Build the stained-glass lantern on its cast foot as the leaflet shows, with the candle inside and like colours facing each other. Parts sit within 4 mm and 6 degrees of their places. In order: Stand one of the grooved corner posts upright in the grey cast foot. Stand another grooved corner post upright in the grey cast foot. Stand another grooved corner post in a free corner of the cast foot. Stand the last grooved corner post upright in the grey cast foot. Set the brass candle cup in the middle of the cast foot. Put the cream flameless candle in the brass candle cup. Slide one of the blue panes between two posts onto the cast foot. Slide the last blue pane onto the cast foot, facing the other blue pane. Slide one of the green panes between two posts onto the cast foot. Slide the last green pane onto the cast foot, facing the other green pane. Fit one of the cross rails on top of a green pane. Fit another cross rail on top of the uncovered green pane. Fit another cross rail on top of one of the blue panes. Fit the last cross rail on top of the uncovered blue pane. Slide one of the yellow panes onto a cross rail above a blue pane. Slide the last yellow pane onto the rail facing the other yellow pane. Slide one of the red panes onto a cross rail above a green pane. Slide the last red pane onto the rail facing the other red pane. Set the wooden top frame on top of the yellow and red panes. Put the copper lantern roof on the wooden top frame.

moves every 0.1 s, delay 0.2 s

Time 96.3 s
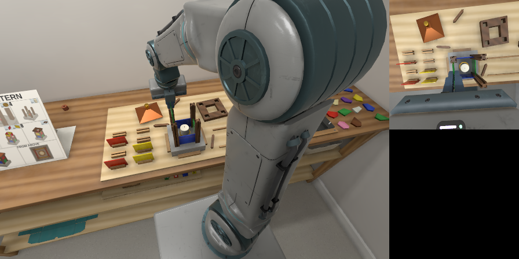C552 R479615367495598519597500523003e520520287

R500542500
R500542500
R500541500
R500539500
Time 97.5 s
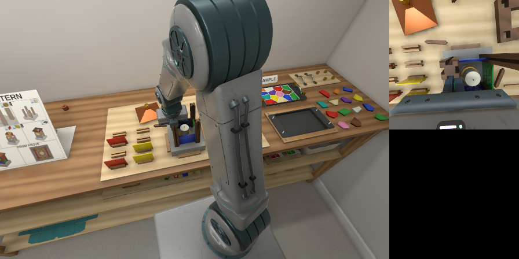C552 R479646367495598519597500523003e508525302

hold
hold
hold
hold
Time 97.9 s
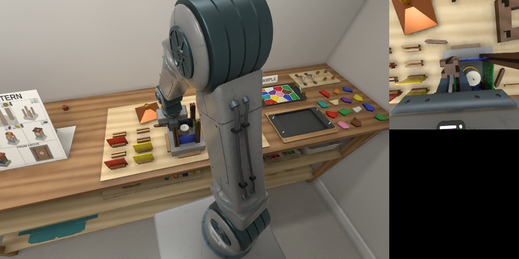C552 R479646367495598519597500523022e509525302

R502483501
R506467501499501500504
R522461500497505500500
R538469500495509500500
R551482501494512500500
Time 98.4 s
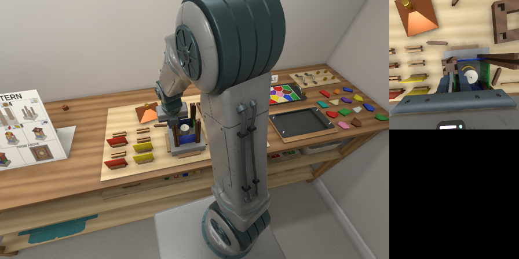C552 R480638367495598518598500522026e514522297

R557491501493514499500
R559496501492515499500
R558499501492514499500
R553509500493513500500
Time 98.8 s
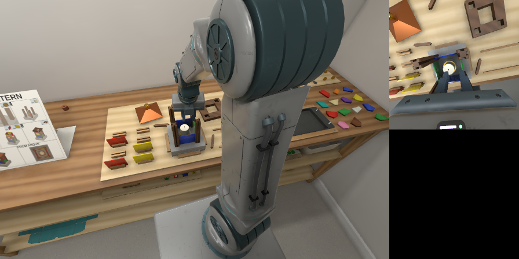C552 R501631368498599510600501505026e520521294

R545523500494511500500e496506522
R529539501496507499500
R512550501498503499500
R502548500
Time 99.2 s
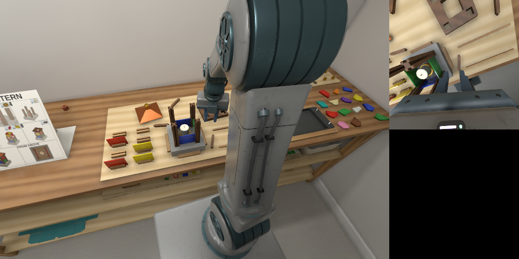C552 R521639368499600501599501487026e520523301

R500539500
R500522500
R500508500
R500500500
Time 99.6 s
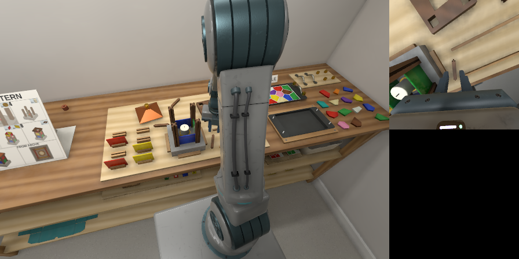C552 R522654368500600500599500486026e516528314

hold
hold
R500511500
R500522500
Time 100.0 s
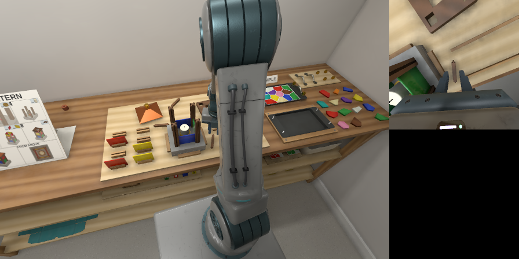C552 R522655368500600500599500486026e516528314

R501529500
R500526500
R500517500
R499509500
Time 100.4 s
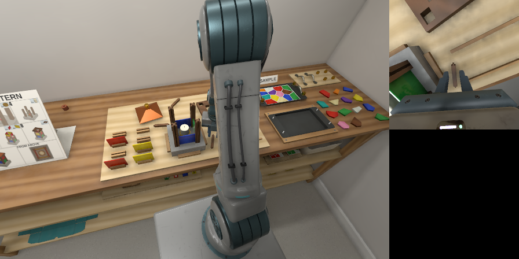C552 R522663368500600500599500486026e515532321

hold
hold
hold
R501500500500500500474
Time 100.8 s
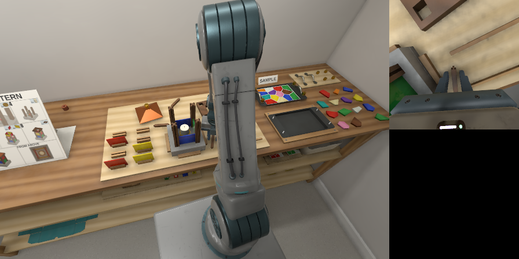C552 R522667368500600500599500486026e515533323

hold
R500500500
hold
hold
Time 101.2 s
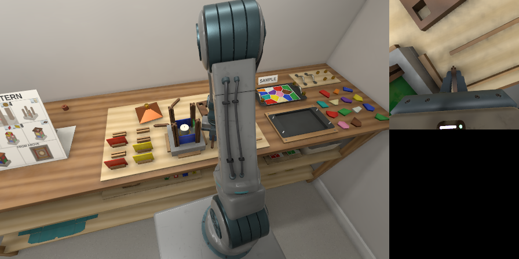C552 R522667368500600500599500486011e515533323

hold
R500483500
R500466500
R499451500
R498447500500499500500
R494444502500497500500
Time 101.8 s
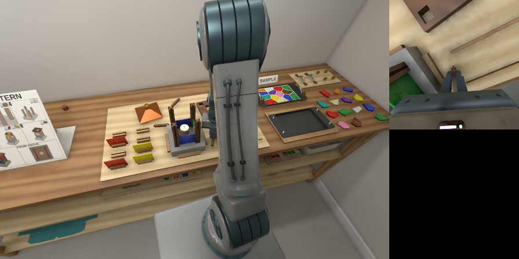C552 R522658368500600501599501486011e516528314

R490444503501495500500
R484446504501492500500
R478448506502490500500
R472451508502487500500
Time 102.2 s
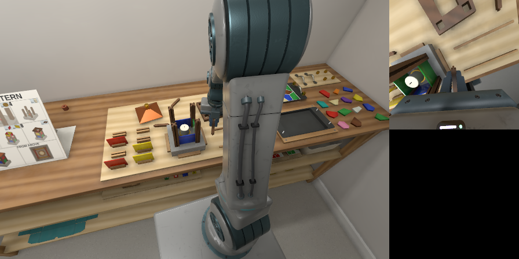C552 R519636369499600502600501491011e521522298

R468456508502485500500
R465469509502483500500
R467485509503484501500
R477505506502489501500
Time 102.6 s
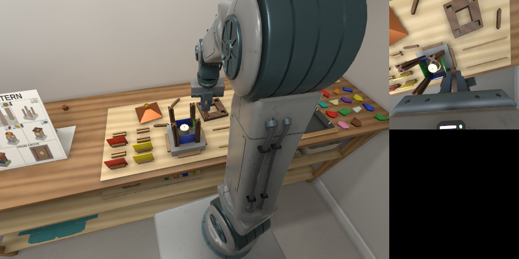C552 R508617372499600504600500510011e522520291

R490517503501495500500
R498516500
R500508500
hold
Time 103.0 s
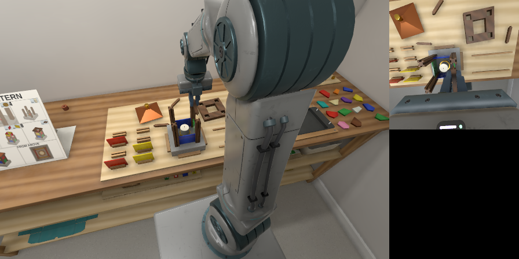C552 R500619374498600506597500523011e520521294

hold
hold
R501501500
R501503500500499500500
R500505500
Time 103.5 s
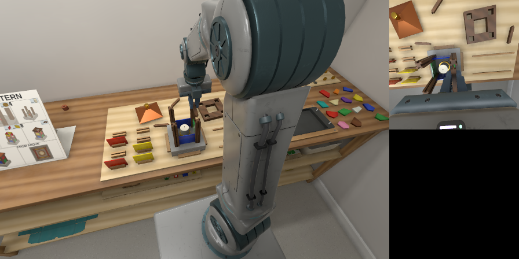C552 R500620374498600507597500523011e519521294

R500506500
R500504499
R501503498
R501503499497500499500
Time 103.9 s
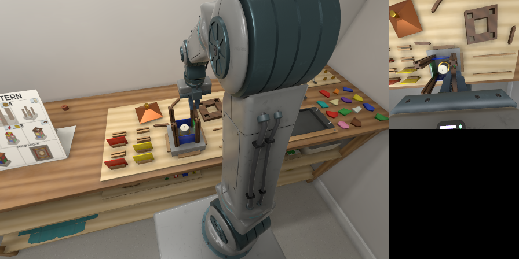C552 R500622374498600506597500524011e519521295

R500506500494500499500
R500511501495500499500
R500516500
R500523499
